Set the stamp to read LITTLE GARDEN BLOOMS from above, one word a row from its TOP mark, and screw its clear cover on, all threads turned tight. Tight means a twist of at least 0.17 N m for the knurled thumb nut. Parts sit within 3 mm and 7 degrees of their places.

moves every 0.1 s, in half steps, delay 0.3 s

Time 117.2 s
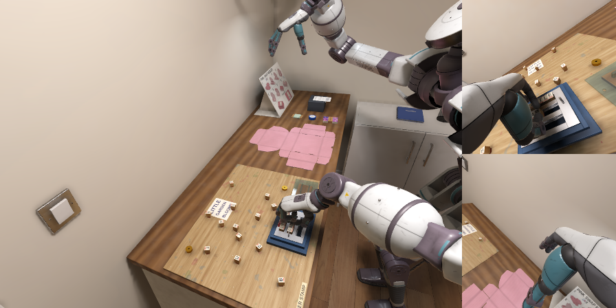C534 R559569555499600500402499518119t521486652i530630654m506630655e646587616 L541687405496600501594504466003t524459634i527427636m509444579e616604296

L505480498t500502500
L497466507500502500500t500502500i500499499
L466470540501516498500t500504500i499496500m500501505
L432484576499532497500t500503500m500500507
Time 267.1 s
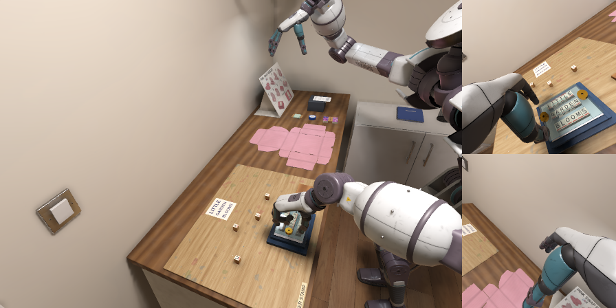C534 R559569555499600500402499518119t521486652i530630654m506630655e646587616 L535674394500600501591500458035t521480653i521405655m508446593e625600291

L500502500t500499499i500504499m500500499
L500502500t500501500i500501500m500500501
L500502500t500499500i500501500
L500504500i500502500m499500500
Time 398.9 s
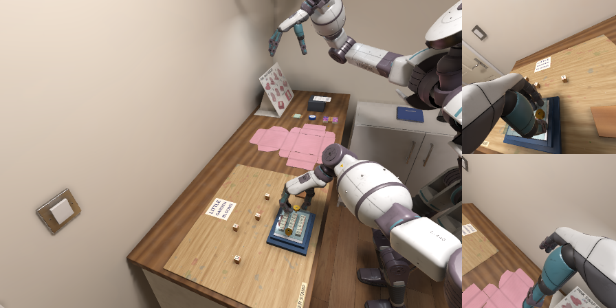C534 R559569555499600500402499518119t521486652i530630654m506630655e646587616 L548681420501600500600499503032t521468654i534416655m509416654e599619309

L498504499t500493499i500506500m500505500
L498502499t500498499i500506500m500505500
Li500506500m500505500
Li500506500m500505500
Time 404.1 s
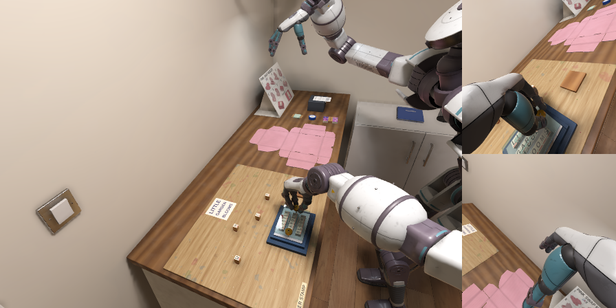C534 R559569555499600500402499518119t521486652i530630654m506630655e646587616 L547680421501600501558500419011t523462653i535429655m509431653e612610299

Lt501500500i499500500m500499500
Lt500501500i500499500
Li500499500m500499500
L499500502500502500500t499500500m500498500
Lt499501499i500498499m500497500
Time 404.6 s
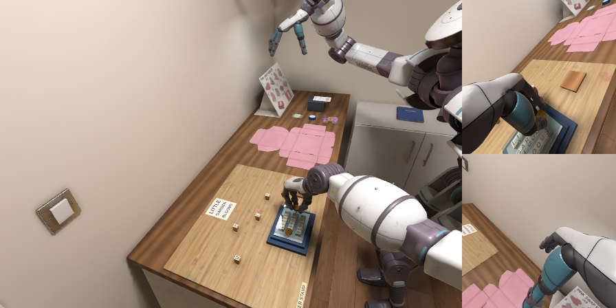C534 R559569555499600500402499518119t521486652i530630654m506630655e646587616 L547680421500600501558500418015t524464654i535427656m508431653e612610299

Lt498505499i500492499m500491500
Lt498508499i499487499m500485500
Lt498510500i499487500m500484501
Lt499505500i499493500m501491501
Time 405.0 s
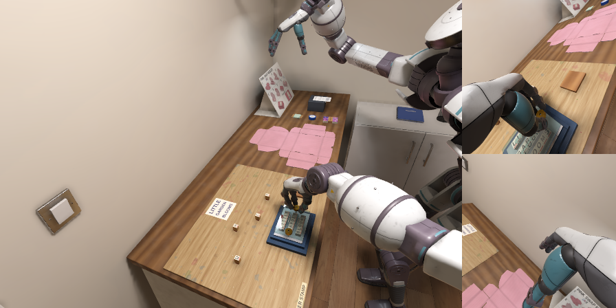C534 R559569555499600500402499518119t521486652i530630654m506630655e646587616 L547680421500600501557500418020t523466653i535425655m508427653e612610299

Lt499501500
Lt500497500
hold
L501498498
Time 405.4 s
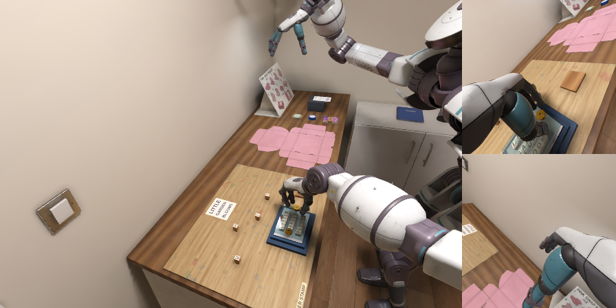C534 R559569555499600500402499518119t521486652i530630654m506630655e646587616 L547680421500600501557500418039t522472653i534413655m509413654e612610299

L501486498500498500500
L500472496500494500500
L491472479500468500500
L482484460500438500500
L476492449500422500500
L474496446500418500500
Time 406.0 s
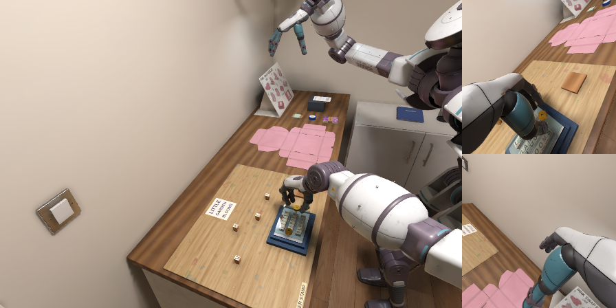C534 R559569555499600500402499518119t521486652i530630654m506630655e646587616 L547676420500600501561500421038t522471653i534413655m509413654e613609298

L473500446499416502500e493506506
L472500447497414501500e478506512
L472498447497414501500
L474500446497416501500
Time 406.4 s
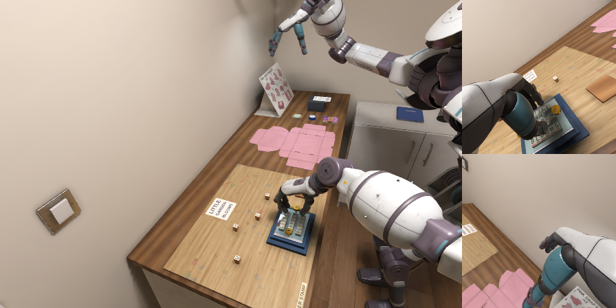C534 R559569555499600500402499518119t521486652i530630654m506630655e646587616 L542675409501600501594499467038t522471653i534413655m509413654e616609296

L480504455497430501500
L486506471498452499500
L492506484496474498500
hold
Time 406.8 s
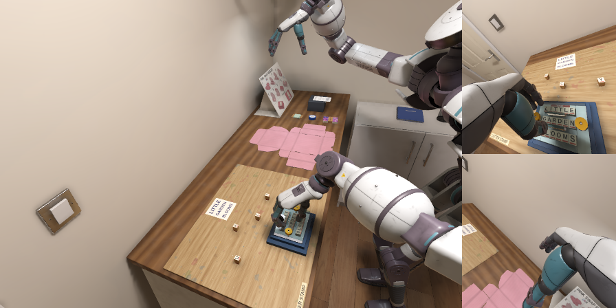C534 R559569555499600500402499518119t521486652i530630654m506630655e646587616 L536675397500600502596499529038t522471653i534413655m509413654e610612300

L500502500497498501500
hold
hold
L502510501
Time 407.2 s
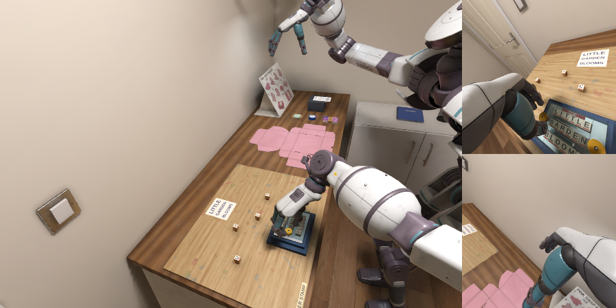C534 R559569555499600500402499518119t521486652i530630654m506630655e646587616 L535676394501600501590499544038t522471653i534413655m509413654e608614302

L503524499500498500500t500496500i499502500m499502500e499504502
L503528499t500499500i500501500e496500505
L502520501t500498500i500501500m500501500e499504502
L500510500t499501500e501508503
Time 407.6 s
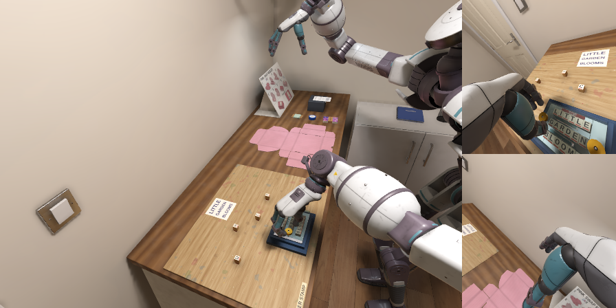C534 R559569555499600500402499518119t521486652i530630654m506630655e646587616 L535677394500600500589500545038t522471653i534413655m509413654e607614302

Le499502502
L502504501
Lt500502501
L500504500
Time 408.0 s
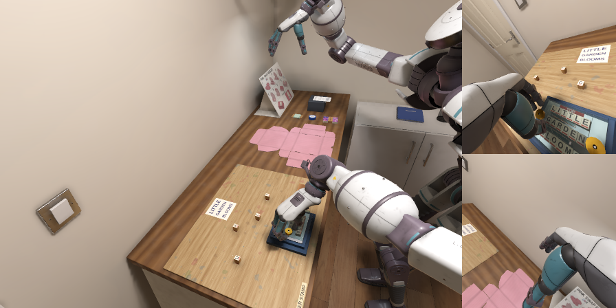C534 R559569555499600500402499518119t521486652i530630654m506630655e646587616 L535681394500600501589500545034t521468653i534414654m509414654e607615302

L498504499t500498501i500504500m500504500
L495504496t500496500i500505500m500505500
Lt500495500
L497504497t500494500i500505500m500505500
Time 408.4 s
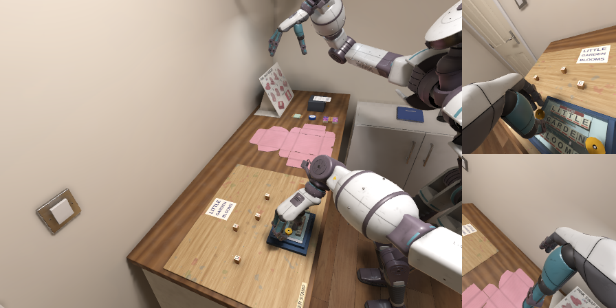C534 R559569555499600500402499518119t521486652i530630654m506630655e646587616 L535680394500600501589499545033t521468653i534415655m509415654e607615302

Li500505500m500505500
L498502499t500494500i500505500m500505500
L498502499500500500500t500493499i500505500m500505500
Lt500498499i500505500m500505500
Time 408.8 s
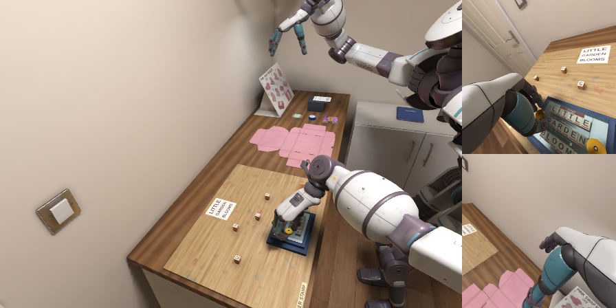C534 R559569555499600500402499518119t521486652i530630654m506630655e646587616 L535680394501600501589499545023t521465654i534422655m509422654e607615302

Li500505500m500505500
Li500505500m500499500
Li500506500m500499500
L500504500t501491498i499503498m499504498
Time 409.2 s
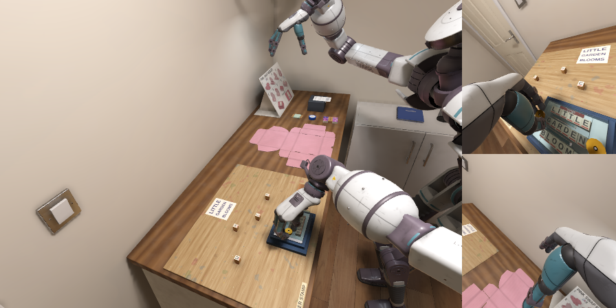C534 R559569555499600500402499518119t521486652i530630654m506630655e646587616 L535680394501600501589499545017t521464653i534428655m509427655e607615302

Lt502481495i498507497m499510496
Lt503472491i497511495m499513494
L501502498t503472491m499513495
hold
hold
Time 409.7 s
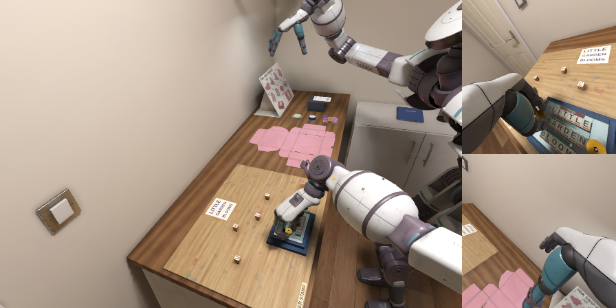C534 R559569555499600500402499518119t521486652i530630654m506630655e646587616 L535681394501600501589499545013t521462653i534430654m509428654e607615302

hold
Lm500512494
L498502499498506499500
L498504499498516499500
L500504500500524500500
L500502500500526500500
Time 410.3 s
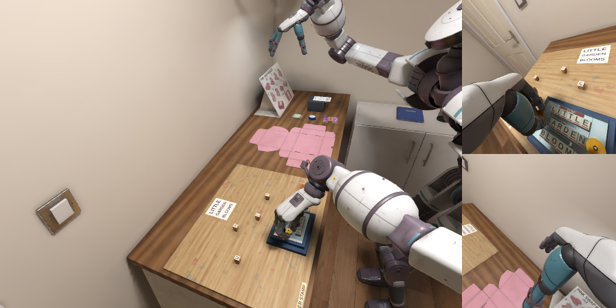C534 R559569555499600500402499518119t521486652i530630654m506630655e646587616 L535681394501600500590499544013t521462653i533430654m509428654e608615302

L499502502500528500500
L499504502500528500500
L499504502502528501500
L499504502503528499500
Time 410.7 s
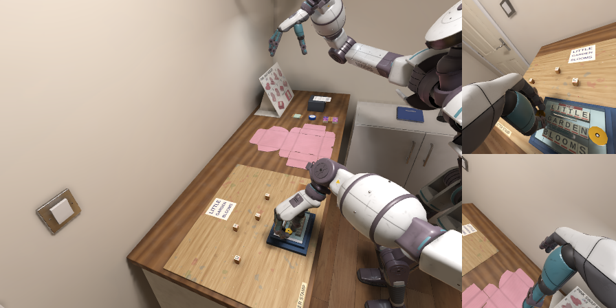C534 R559569555499600500402499518119t521486652i530630654m506630655e646587616 L535680394501600500596499527013t524462653i533429655m509429654e612613299

L498502504501522498500t496473491i498513495m499509496
L498502504500516500500
L498502504500512500500
L500502504500512500500t494473490
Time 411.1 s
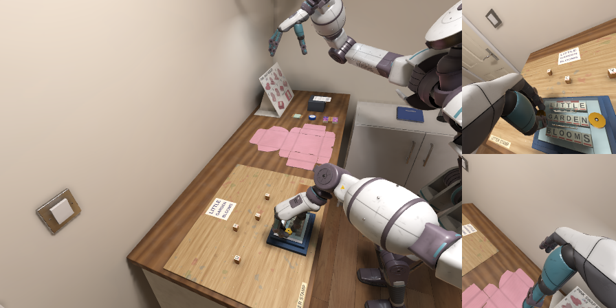C534 R559569554499600500402499518119t521486652i530630654m506630655e646587616 L535680394501600500600499509012t526462653i533428655m509431653e616611296

L498502504502512501500
L498502504502510501500
L498502504501510498500
L498502504501510498500
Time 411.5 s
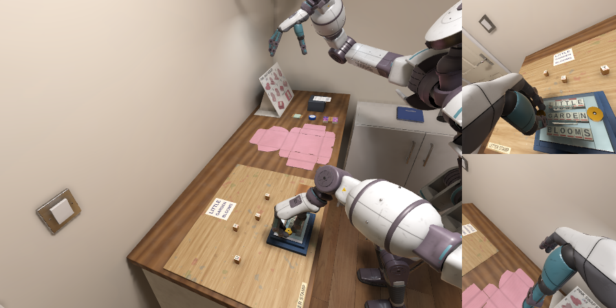C534 R559569555499600500402499518119t521486652i530630654m506630655e646587616 L535680394501600500600499501012t526462653i534428655m508431654e618610295

L498502504500510500500t493474491m500508496
L498502504500512500500
L498502504500512500500
L498502504500512500500
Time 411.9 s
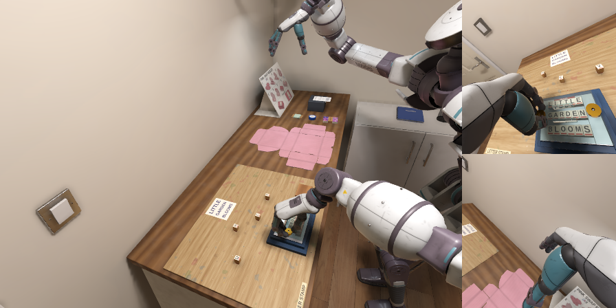C534 R559569555499600500402499518119t521486652i530630654m506630655e646587616 L535680394501600500600499495012t525462653i534428655m508430654e619609294

L498502504500516500500t493474490
L498502504503522499500
L498502504503522499500
L499502502500516500500
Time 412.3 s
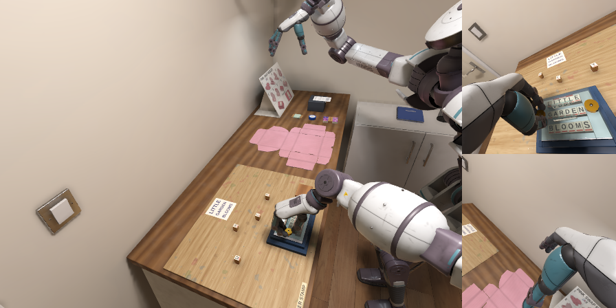C534 R559569555499600500402499518119t521486652i530630654m506630655e646587616 L535680394501600500599499487012t525462653i534429655m508430654e621609294

L499502502500512500500
L498502504500512500500t492474490
L498504504500512500500
L498502504500510500500
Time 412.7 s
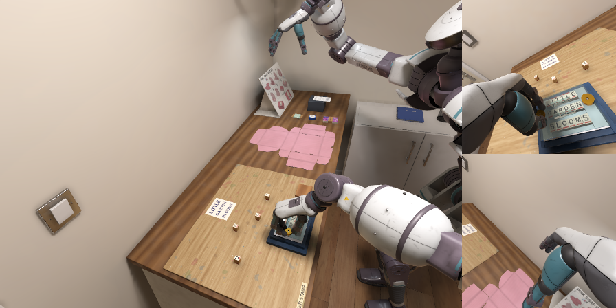C534 R559569555499600500402499518119t521486652i530630654m506630655e646587616 L535680394501600500597499476012t524462653i534429655m508430654e623607293

L499502502501516498500
L499502502501524498500
L498504504502528501500
L498502504502528501500
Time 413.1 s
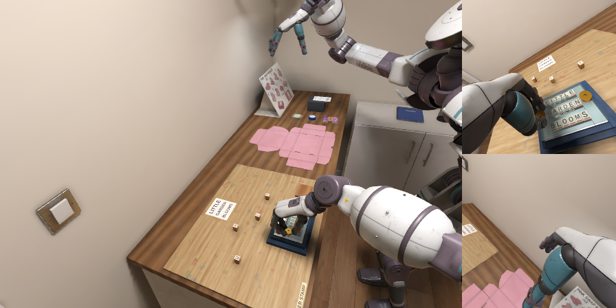C534 R559569555499600500402499518119t521486652i530630654m506630655e646587616 L535680394501600500595499468012t523462653i534429654m509429654e623607292

L499502502501524498500
L498502504501516498500
L498502504500512500500t492474490
L499502502500512500500
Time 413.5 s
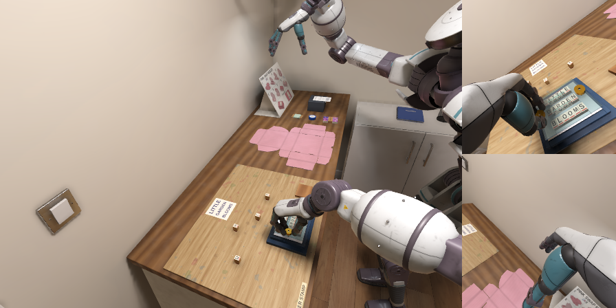C534 R559569554499600500402499518119t521486652i530630654m506630655e646587616 L535680394501600500587499451012t523462653i534429654m509429654e625606291

L499502502500510500500
L499502502500510500500
L498504504500516500500
L498502504501524498500
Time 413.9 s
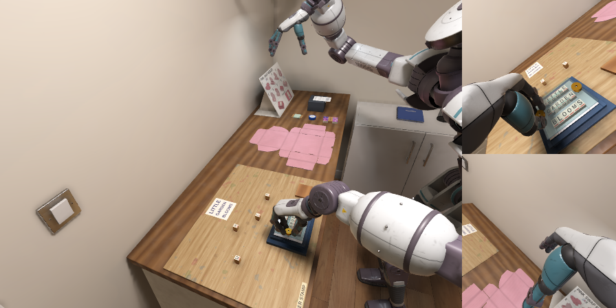C534 R559569555499600500402499518119t521486652i530630654m506630655e646587616 L535680394501600500584500445012t523462653i534429654m509430654e625606291

L499502502501528498500
L500502504500530500500t491474490
L500502504500530500500
L501504503500528500500
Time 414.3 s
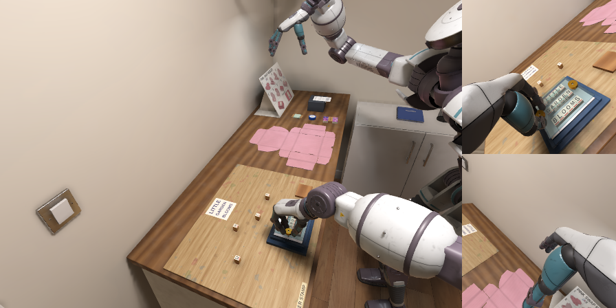C534 R559569555499600500402499518119t521486652i530630654m506630655e646587616 L535680394501600500575499434012t523462653i534429654m509430654e625606291

L501504503501520498500
L498504504501510498500
hold
hold
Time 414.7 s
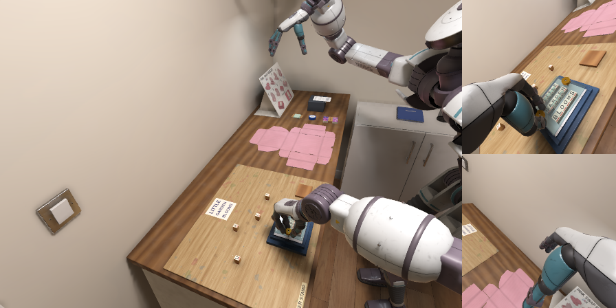C534 R559569555499600500402499518119t521486652i530630654m506630655e646587616 L535680394500600500563500422012t522462653i534429654m509430654e624606292

L500500500500500500500
hold
hold
hold
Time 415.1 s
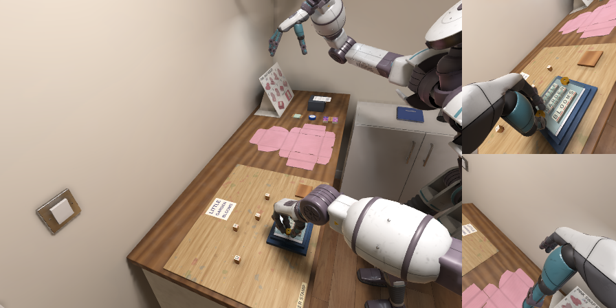C534 R559569555499600500402499518119t521486652i530630654m506630655e646587616 L535680394501600500563500422013t521462653i534429654m509429654e624606292

hold
Lt495485496i499507498m500505498
Lt500499500i500501500m500501500
Lt500501500i500499500m500499500
hold
Lt499500499i500499499
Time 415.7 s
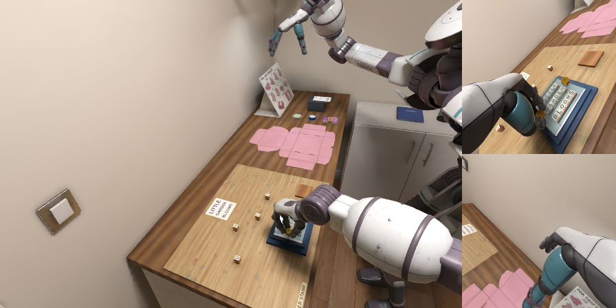C534 R559569555499600500402499518119t521486652i530630654m506630655e646587616 L535680394501600501563500422014t521463653i534428655m509429654e624606292

Lt499500500i500499500m500498500
Lt499504500i500495500m500495500
Lt499507500i500488500m500487500
Lt499511500i499486500m500484500
Lt500507500i499490500m501489500
Lt500502500i500496500m501496500
